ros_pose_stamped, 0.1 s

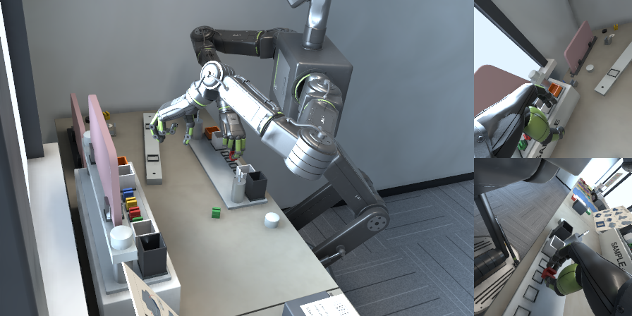R 221 12 70, 0 1 -100, -28 96 0, 15, tips 15 32 124, 24 61 125, 6 61 125, -10 43 55, -22 42 50. L 429 260 263, 0 1 -100, -97 25 0, 49, tips 15 -15 124, 24 -79 125, 6 -79 125, -10 -40 66, -21 -39 59. Base. Camera 449 1314 879, -15 -83 -53, -99 12 10
right_pose: {position: {x: 0.2212, y: 0.0117, z: 0.0696}, orientation: {x: -0.140, y: 0.990, z: 0.003, w: 0.002}}
right_gripper: {position: 0.0146}
right_thumb: {thumb_x: 0.0147, thumb_y: 0.0316, thumb_z: 0.1242}
right_index: {index_x: 0.0238, index_y: 0.0610, index_z: 0.1255}
right_middle: {middle_x: 0.0061, middle_y: 0.0613, middle_z: 0.1253}
right_ring: {ring_x: -0.0100, ring_y: 0.0434, ring_z: 0.0554}
right_little: {little_x: -0.0220, little_y: 0.0419, little_z: 0.0504}
left_pose: {position: {x: 0.4291, y: 0.2604, z: 0.2633}, orientation: {x: -0.611, y: 0.792, z: 0.001, w: 0.003}}
left_gripper: {position: 0.0492}
left_thumb: {thumb_x: 0.0146, thumb_y: -0.0148, thumb_z: 0.1243}
left_index: {index_x: 0.0236, index_y: -0.0789, index_z: 0.1253}
left_middle: {middle_x: 0.0061, middle_y: -0.0791, middle_z: 0.1248}
left_ring: {ring_x: -0.0099, ring_y: -0.0398, ring_z: 0.0656}
left_little: {little_x: -0.0213, little_y: -0.0389, little_z: 0.0594}
base: {forward: 0.0000, left: 0.0000, turn_left: 0.000}

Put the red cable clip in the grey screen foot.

right_pose: {position: {x: 0.2174, y: 0.0097, z: 0.0518}, orientation: {x: -0.143, y: 0.990, z: 0.002, w: 0.001}}
right_gripper: {position: 0.0000}
right_thumb: {thumb_x: 0.0171, thumb_y: 0.0531, thumb_z: 0.1166}
right_index: {index_x: 0.0219, index_y: 0.0499, index_z: 0.1216}
right_middle: {middle_x: 0.0055, middle_y: 0.0519, middle_z: 0.1213}
right_ring: {ring_x: -0.0103, ring_y: 0.0428, ring_z: 0.0555}
right_little: {little_x: -0.0215, little_y: 0.0415, little_z: 0.0506}
left_pose: {position: {x: 0.4290, y: 0.2601, z: 0.2633}, orientation: {x: -0.610, y: 0.792, z: 0.001, w: 0.004}}
left_gripper: {position: 0.0491}
left_thumb: {thumb_x: 0.0146, thumb_y: -0.0151, thumb_z: 0.1243}
left_index: {index_x: 0.0236, index_y: -0.0784, index_z: 0.1255}
left_middle: {middle_x: 0.0060, middle_y: -0.0791, middle_z: 0.1248}
left_ring: {ring_x: -0.0099, ring_y: -0.0399, ring_z: 0.0657}
left_little: {little_x: -0.0210, little_y: -0.0390, little_z: 0.0590}
base: {forward: -0.0002, left: 0.0000, turn_left: 0.000}
